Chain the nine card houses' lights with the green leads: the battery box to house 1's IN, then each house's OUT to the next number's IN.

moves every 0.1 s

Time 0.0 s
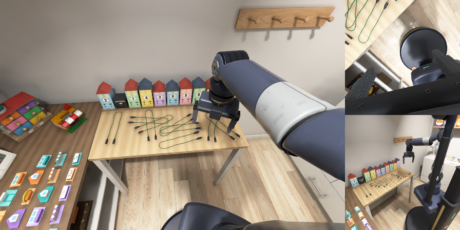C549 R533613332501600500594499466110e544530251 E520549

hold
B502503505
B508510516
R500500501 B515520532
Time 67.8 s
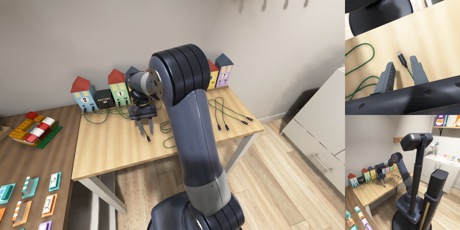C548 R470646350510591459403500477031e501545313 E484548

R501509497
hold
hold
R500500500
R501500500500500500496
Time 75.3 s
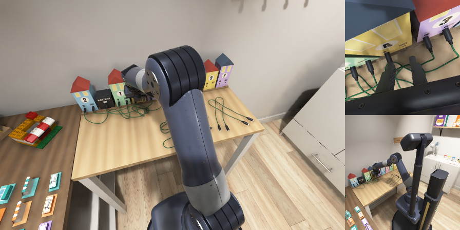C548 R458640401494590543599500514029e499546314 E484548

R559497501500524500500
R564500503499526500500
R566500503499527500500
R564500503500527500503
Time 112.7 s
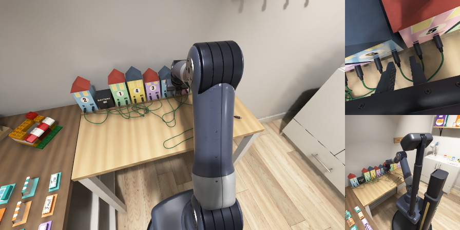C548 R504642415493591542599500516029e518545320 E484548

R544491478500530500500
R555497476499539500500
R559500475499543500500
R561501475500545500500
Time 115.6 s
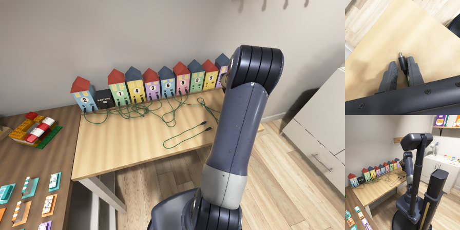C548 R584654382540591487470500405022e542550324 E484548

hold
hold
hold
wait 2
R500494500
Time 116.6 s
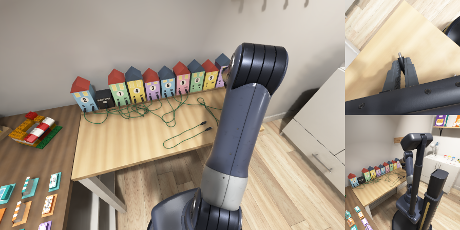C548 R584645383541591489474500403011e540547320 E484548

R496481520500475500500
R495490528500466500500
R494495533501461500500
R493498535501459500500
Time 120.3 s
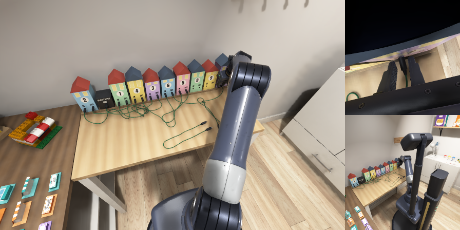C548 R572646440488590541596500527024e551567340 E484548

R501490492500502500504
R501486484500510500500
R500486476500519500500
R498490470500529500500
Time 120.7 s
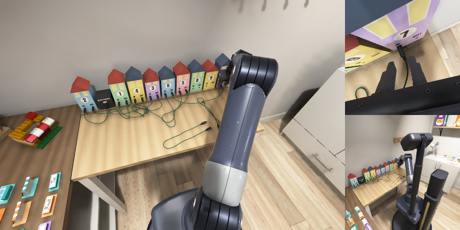C548 R572641432497590543600500507028e548559333 E484548

R496496466499536500500
R496499465499540500500
R495499464500542500500
R495500464500543500500
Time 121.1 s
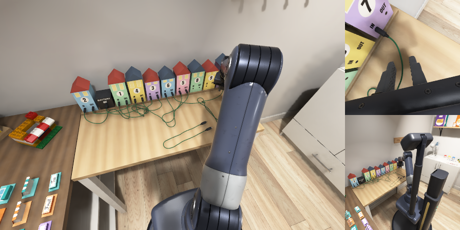C548 R570640417521590537587500450028e540549323 E484548

R496500464499543501503
R496501464499543501500
R496500465499543500500
R495500464499544500500
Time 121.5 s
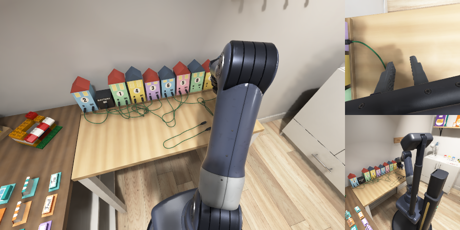C548 R568640402539591517540500409031e534545319 E484548

R495500464500544500500
R496500463500543500500
R496501464499542501500
R495501464499543501500
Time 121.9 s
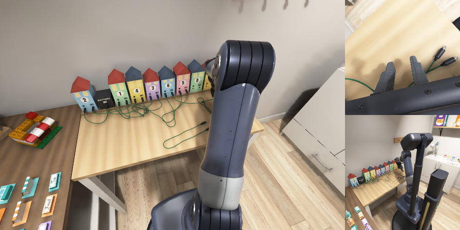C548 R566640387541591491478501403031e532545319 E484548

R495501465499543501500
R495500465499542501500
R495502466499541501500
R496508472500534500500
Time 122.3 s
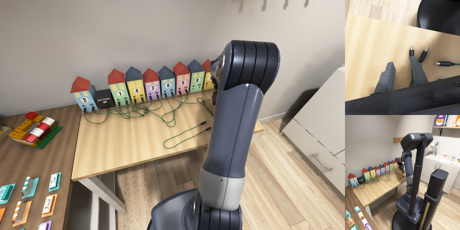C548 R564641374530591470430500429031e534545319 E484548

R497513479500525500500
R498515487499515500500
R499513494499507500500
R500507498
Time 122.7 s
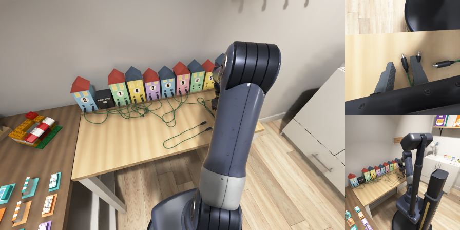C548 R563647367522590463414500449031e536546320 E484548

R500502499
R500500500
hold
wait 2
R500503500501500500488
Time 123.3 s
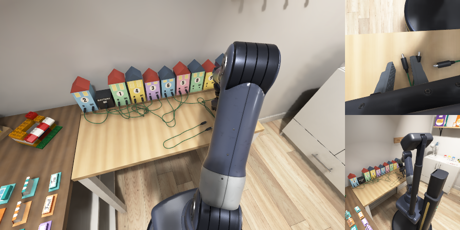C548 R563648368522590463414500449031e536546321 E484548

R500507501
R500511501
R500513500
R500512500
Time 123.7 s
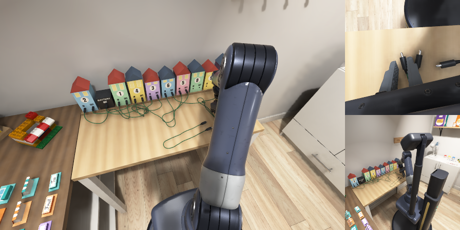C548 R563653368522591464414500449019e537548323 E484548

R500509500
R500504499
hold
R500501499500500500481
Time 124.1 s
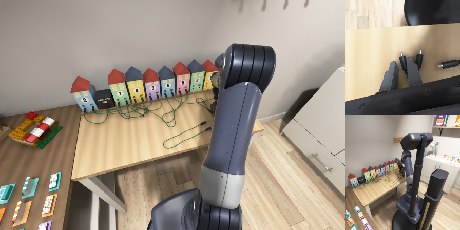C548 R563654368522591464414500449018e537548324 E484548

hold
hold
hold
hold
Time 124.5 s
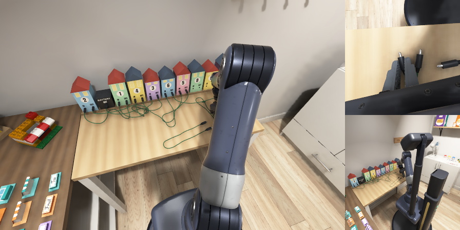C548 R563654368522591464414500449011e537549324 E484548

hold
hold
hold
R501494499
R501487500500499500500
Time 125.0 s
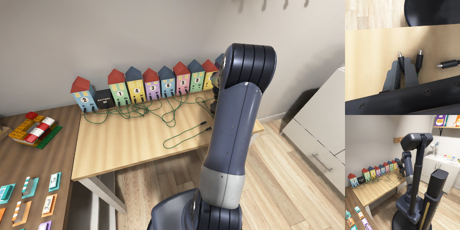C548 R563652368522591464414500449011e537548324 E484548

R501476501500497500500
R501470504500494500500
R504474513500484500500
R507482522500473500500
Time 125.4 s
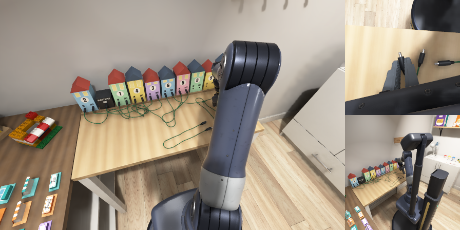C548 R564643371526591467421500439011e535545319 E484548

R509491528500465500500
R510496532500460500500
R510498535500457500500
R510498536501456500500
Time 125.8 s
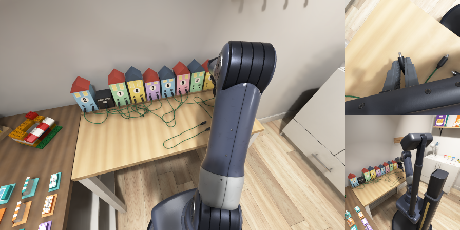C548 R569640387541591489475499403011e534545320 E484548

R511498535501457500500
R511498535501457500500
R511498535501457500500
R511498535501456500500
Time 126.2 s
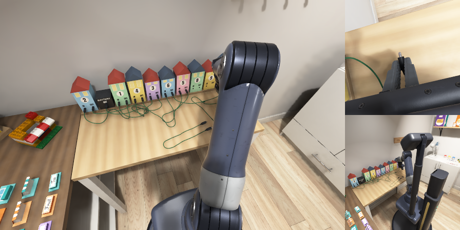C548 R573640402539591515539499408011e535546320 E484548

R511498535501456500500
R510498535501457500500
R510498534501457500500
R511498535501456500500
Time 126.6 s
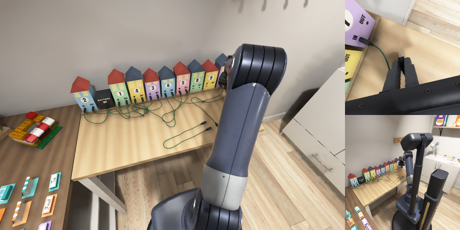C548 R578639417521591536587499450011e541548323 E484548

R511498535501457500500
R511498535501457500500
R509500533501459500500
R507504529501464500500
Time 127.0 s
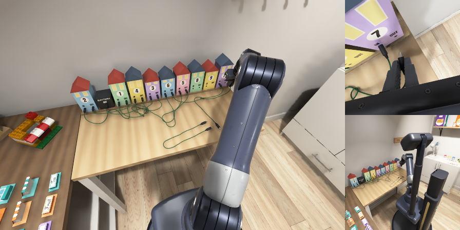C548 R582639432496591542600500509011e551559332 E484548

R504510521501476500500
R502514514500486500500
R500513508500494500500
R500510503
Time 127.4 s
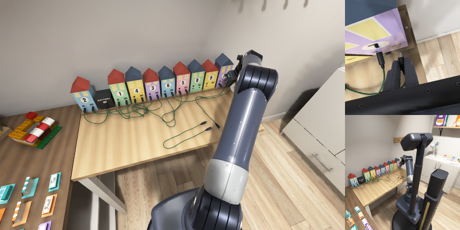C548 R583645438488591540596500528011e556569339 E484548

R499504500
hold
hold
R500499499
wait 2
R499500502
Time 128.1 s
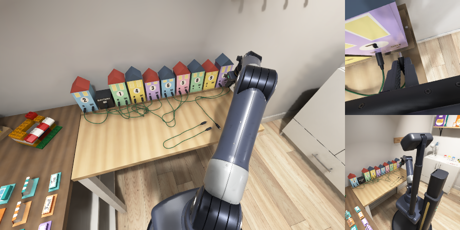C548 R582646438488591540596500527011e556570340 E484548

R499500505
R498500508
R497499508
R497499509
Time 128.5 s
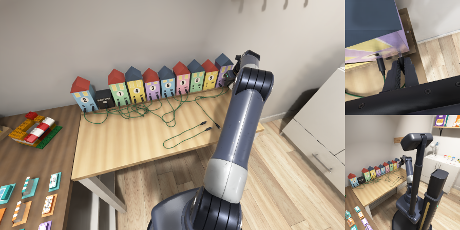C548 R582646441488591540596500527011e556573342 E484548

R497499511
R497499509
hold
R499499504
hold
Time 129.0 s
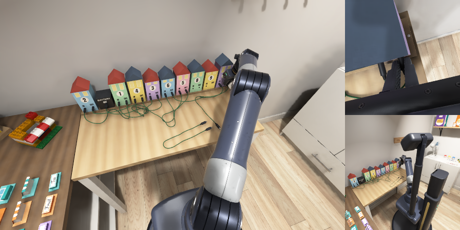C548 R581646443488591539596500527011e556575344 E484548

hold
R499499502
R500499500502500500513
R500499499
hold
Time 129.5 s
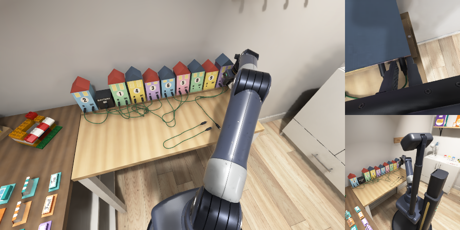C548 R581646443488591540596500528023e556575343 E484548

hold
hold
R501495496
R501490493500502500504
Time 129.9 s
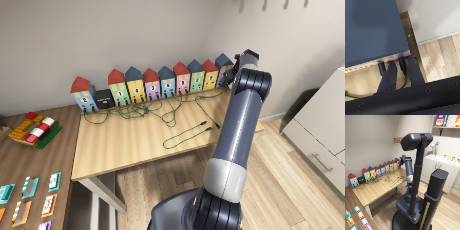C548 R581646443488591540596500527024e556574342 E484548

R500486485500509500500
R498486478500517500500
R494489471500528500500
R491495467499538500500
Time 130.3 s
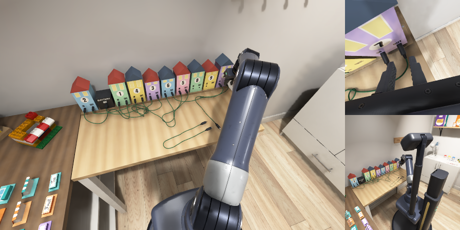C548 R581641434499591542600500502028e551561334 E484548

R488498465500542500500
R488499465500544500500
R489500466499543500500
R489500465499544500500
